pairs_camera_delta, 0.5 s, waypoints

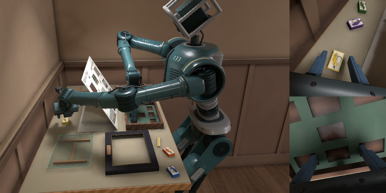R -62 93 1353, -2 91 41, 11 41 -91, 95. L -404 93 1288, -31 44 84, 90 -15 41, 48. Base. Camera 648, 2 -92 -40

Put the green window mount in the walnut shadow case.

R: position x=-1 y=+1 z=+1 grip=-10 | L: position x=+0 y=+20 z=+9 | base forward=+0 left=+0 turn_left=+0.0
